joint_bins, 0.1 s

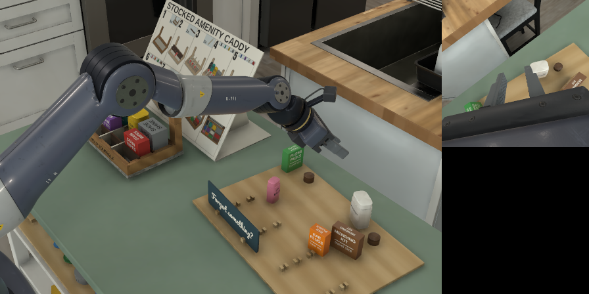R joints 4 65 43 -30 31 -140, 834 -111 186, 66 -30 -69, -41 -91 0, 34. Torso joints 575. Base. Camera -37 -793 963, 51 63 -59, 78 -63 0

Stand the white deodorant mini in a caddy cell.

132 137 120 127 125 128 78 128 128 128 128
